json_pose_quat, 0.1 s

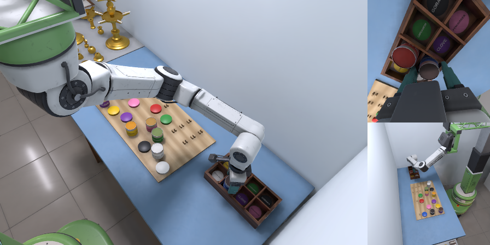R 698 -272 72, 0 0 -100, -69 -72 0, 64. Base. Camera 279 -462 935, 42 47 -78, 77 -64 3
{"arm": {"position": [0.698, -0.272, 0.072], "rotation": [0.001, -0.928, 0.372, 0.001], "gripper": 0.064}, "base": [0.000, 0.000, 0.000]}

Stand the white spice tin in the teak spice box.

{"arm": {"position": [0.698, -0.272, 0.079], "rotation": [0.001, -0.928, 0.371, 0.000]}}
